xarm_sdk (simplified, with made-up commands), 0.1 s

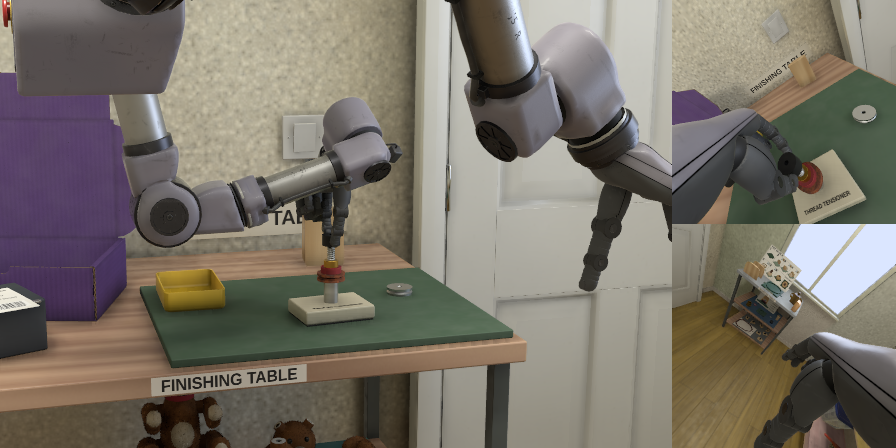R 487 -386 270, 0 0 -100, 100 0 0, 96, tips 15 -12 123, 26 105 124, 5 106 125, -16 106 122, -40 102 103. L 392 391 152, 0 2 -100, 17 -98 -2, 13, tips 15 -27 124, 22 -66 126, 5 -45 63, -12 -42 56, -28 -39 51. Base. Camera -78 -1260 524, 27 94 -20, 96 -28 0
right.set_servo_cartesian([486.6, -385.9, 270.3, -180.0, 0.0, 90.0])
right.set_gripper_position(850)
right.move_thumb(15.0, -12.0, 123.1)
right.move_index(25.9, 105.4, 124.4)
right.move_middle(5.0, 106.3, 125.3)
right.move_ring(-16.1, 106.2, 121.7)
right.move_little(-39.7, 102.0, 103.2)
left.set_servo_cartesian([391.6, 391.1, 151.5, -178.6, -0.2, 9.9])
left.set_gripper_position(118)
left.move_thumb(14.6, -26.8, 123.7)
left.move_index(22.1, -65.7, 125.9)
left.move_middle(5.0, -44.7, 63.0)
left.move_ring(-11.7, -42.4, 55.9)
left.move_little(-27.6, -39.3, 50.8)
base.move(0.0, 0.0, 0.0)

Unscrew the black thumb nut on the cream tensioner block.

right.set_servo_cartesian([486.6, -385.9, 270.9, -180.0, 0.0, 90.0])
left.set_servo_cartesian([392.3, 389.9, 152.0, -178.6, 0.0, 9.3])
left.set_gripper_position(1)
left.move_thumb(15.1, -29.8, 123.2)
left.move_index(21.6, -62.7, 125.4)
left.move_middle(5.0, -44.7, 62.9)
left.move_ring(-11.6, -42.4, 55.8)
left.move_little(-27.2, -39.0, 51.6)
base.move(0.0, 0.1, 0.0)
